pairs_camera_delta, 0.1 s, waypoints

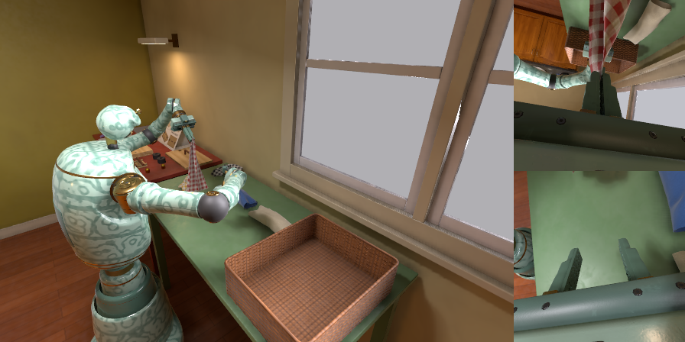R -169 126 1272, -41 45 79, 79 -26 55, 51. L -315 -155 1327, 49 82 -29, 78 -27 56, 2. Base. Camera 819, 0 -90 -43

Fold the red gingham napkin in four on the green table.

R: position x=-22 y=-8 z=+10 rotation rx=+9.9 ry=-3.3 rz=+7.2 | L: position x=-1 y=+0 z=+0 rotation rx=+0.1 ry=+0.0 rz=+0.1 grip=+3 | base forward=+0 left=+0 turn_left=+0.0
